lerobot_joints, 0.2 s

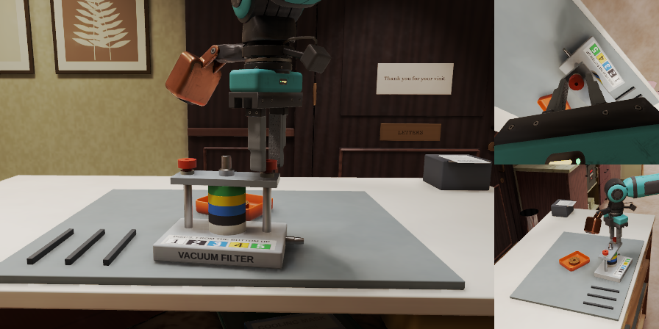R joints 7 4 91 0 85 -32, 693 -75 142, 0 0 -100, -42 91 0, 34. Base. Camera 219 211 231, 87 -47 -17, -47 -88 0
{"j1.pos": 6.7, "j2.pos": 3.7, "j3.pos": 90.7, "j4.pos": -0.2, "j5.pos": 85.4, "j6.pos": -31.6, "grip.pos": 31, "forward.pos": 0.0, "left.pos": 0.0, "turn_left.pos": 0.0}

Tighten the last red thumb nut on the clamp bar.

{"j1.pos": 6.8, "j2.pos": 3.7, "j3.pos": 90.8, "j4.pos": -0.2, "j5.pos": 85.3, "j6.pos": -71.2, "grip.pos": 31, "forward.pos": 0.1, "left.pos": 0.0, "turn_left.pos": 0.0}
